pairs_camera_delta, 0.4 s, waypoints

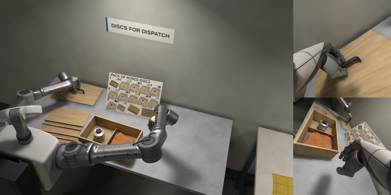R 50 216 1743, -2 73 68, -66 -52 54, 30, tips 15 27 134, 25 73 135, 6 73 135, -12 74 132. L -578 -71 2248, -2 73 68, -25 66 -71, 22, tips 15 -32 134, 25 -70 135, 6 -70 135, -11 -69 131. Base. Camera 1539, 2 -73 -68

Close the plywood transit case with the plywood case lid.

R: position x=+0 y=+0 z=+0 grip=+1 thumb thumb_x=+0 thumb_y=+0 thumb_z=+0 middle middle_x=+0 middle_y=+1 middle_z=+0 ring ring_x=+0 ring_y=+0 ring_z=+0 | L: position x=+0 y=+0 z=+0 rotation rx=-0.2 ry=+0.1 rz=+0.6 grip=-11 thumb thumb_x=+1 thumb_y=-5 thumb_z=+0 index index_x=+0 index_y=+7 index_z=+0 middle middle_x=+0 middle_y=+7 middle_z=+0 ring ring_x=+0 ring_y=+8 ring_z=+0 | base forward=+0 left=+0 turn_left=+0.0
